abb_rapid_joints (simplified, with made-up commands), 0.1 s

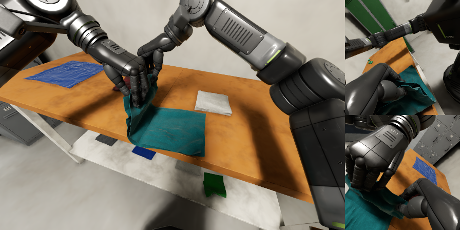R joints 120 24 -78 72 116 -74 -15, 576 -12 1024, -6 11 -99, 37 93 8, 0, tips 17 40 125, 23 52 126, 8 50 127, -13 47 121, -27 49 110. L joints 114 27 -68 81 133 -90 -45, 463 32 1025, -10 -12 -99, 38 91 -15, 0, tips 14 -42 126, 21 -53 126, 2 -50 126, -12 -47 122, -28 -49 109. Torso joints 136. Head -10 30. Camera 205 -15 1212, 71 -15 -69, -16 -99 4
T_ROB_R: MoveAbsJ [120.3,24.4,-77.8,72.0,115.6,-73.7,-14.6], v10, fine, tool0;
T_ROB_R: g_MoveTo 0.0;
T_ROB_R: Set_thumb [17.4,39.6,125.4];
T_ROB_R: Set_index [23.1,52.1,126.2];
T_ROB_R: Set_middle [8.3,50.1,127.2];
T_ROB_R: Set_ring [-12.5,47.0,121.2];
T_ROB_R: Set_little [-27.2,49.1,109.6];
T_ROB_L: MoveAbsJ [113.9,27.3,-67.5,81.3,132.8,-89.9,-45.0], v10, fine, tool0;
T_ROB_L: g_MoveTo 0.0;
T_ROB_L: Set_thumb [14.0,-42.2,125.5];
T_ROB_L: Set_index [21.4,-52.9,126.4];
T_ROB_L: Set_middle [1.5,-49.6,126.1];
T_ROB_L: Set_ring [-12.3,-47.2,121.9];
T_ROB_L: Set_little [-27.6,-49.0,109.2];
Set_torso [136.2];
Set_head [-9.8,29.7];

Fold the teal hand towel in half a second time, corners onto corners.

T_ROB_R: MoveAbsJ [120.3,24.5,-77.8,72.4,115.6,-73.6,-14.5], v20, fine, tool0;
T_ROB_R: Set_thumb [19.4,75.1,107.6];
T_ROB_R: Set_index [18.9,33.2,117.2];
T_ROB_R: Set_middle [4.6,37.1,120.6];
T_ROB_R: Set_ring [-12.5,46.8,121.1];
T_ROB_R: Set_little [-27.1,49.1,109.6];
T_ROB_L: Set_thumb [19.4,-79.1,107.7];
T_ROB_L: Set_index [19.1,-29.8,116.0];
T_ROB_L: Set_middle [4.6,-39.4,120.6];
T_ROB_L: Set_little [-27.6,-49.5,109.2];
Set_head [-9.9,29.8];
